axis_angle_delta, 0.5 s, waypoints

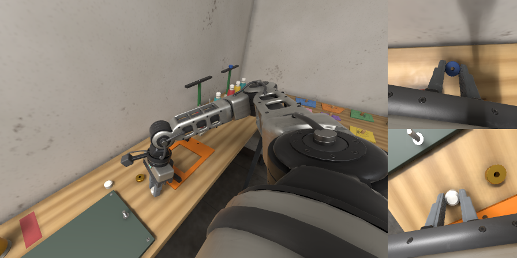R 366 -208 796, 7 25 -97, 96 -28 0, 25. L 586 431 827, 45 -13 -88, -29 -96 0, 25. Base. Head -52 36. Camera 94 -69 1240, 50 -64 -59, -79 -62 0

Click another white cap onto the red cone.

right position: 0.0 -0.3 3.3; rotation: 0.01 0.01 -1.00 1.5; gripper: 0.0
left position: 0.0 0.0 0.0; rotation: 0.23 0.58 0.79 0.1; gripper: 0.0
base: 0.0 0.0 0.0
